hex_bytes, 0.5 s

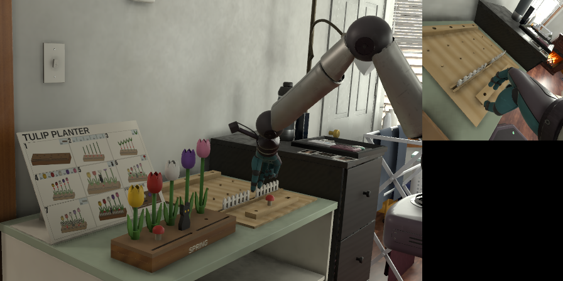R 150 384 1441, -17 98 5, 29 0 96, 36, tips 15 21 124, 24 72 126, 6 72 125, -10 40 66, -21 39 60. Base. Camera 495, 1 17 98, 100 -5 0

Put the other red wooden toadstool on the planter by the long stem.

6A4BE28D28008008009F2800800800800800800800800800800800800800800800800800800
